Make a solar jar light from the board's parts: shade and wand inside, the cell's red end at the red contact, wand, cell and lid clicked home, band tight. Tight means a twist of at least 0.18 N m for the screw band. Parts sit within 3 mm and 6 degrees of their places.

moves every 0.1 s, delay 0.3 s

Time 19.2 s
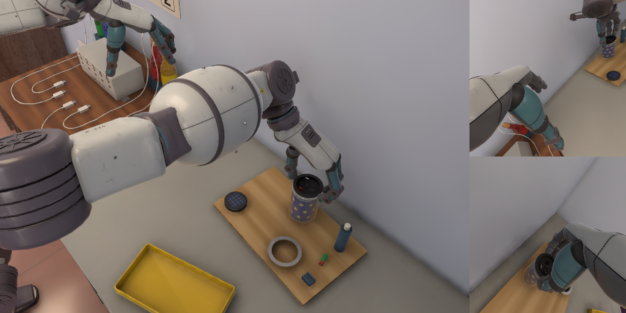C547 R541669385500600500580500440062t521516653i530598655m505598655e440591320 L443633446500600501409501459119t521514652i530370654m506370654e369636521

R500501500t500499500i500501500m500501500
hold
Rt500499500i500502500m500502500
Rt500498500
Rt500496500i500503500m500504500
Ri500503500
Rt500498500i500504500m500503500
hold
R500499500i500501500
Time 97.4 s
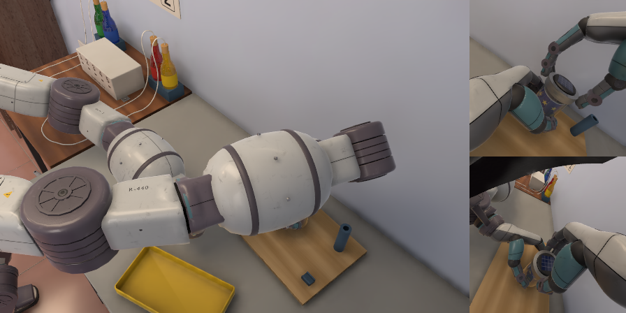C547 R535669380500600500461500592069t521513653i533603655m509601655e444616325 L535689381588542478476500403057t522476653i530400655m506396654e396663441

R498500499501539500500t501517499
R498500499502541499500
R498500500502541499500
R498500501502538499500
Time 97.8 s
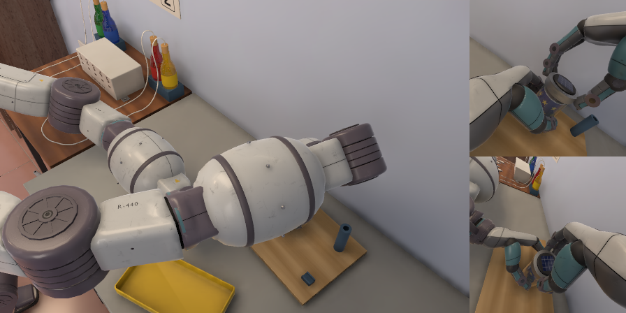C547 R535669381500600499485501599066t521514653i534601654m509600654e442616312 L535689381588542478476500403057t522476653i530400655m506396654e395663441

R499500501502535499500
R499501501501533499500e487483480
R499501501501532499500
R499501501501532499500t503518498
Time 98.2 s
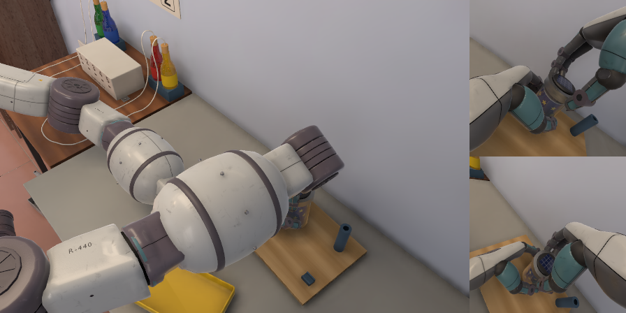C547 R534669380500600500542500591066t520514653i534601654m509600654e434611292 L534689381588542478476500403057t522476653i530400655m506396654e395663441

R500501501500532499500e497483500
R500501501500532499500
R500502502500533500500e504500507
R500501502500534500500e508514509
